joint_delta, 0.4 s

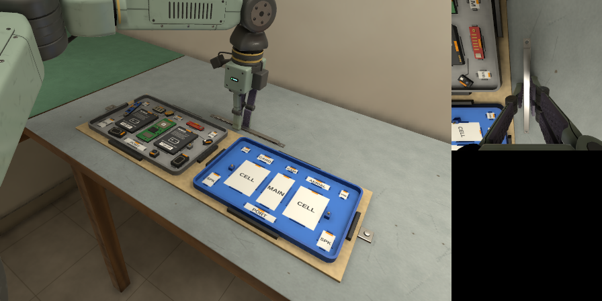R joints -31 105 95 84 75 87 -123, 794 -111 14, 0 0 -100, 95 -32 1, 12. Torso joints 587. Camera 219 -205 381, 77 16 -62, 26 -96 7

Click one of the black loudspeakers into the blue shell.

R501506497498496506500514
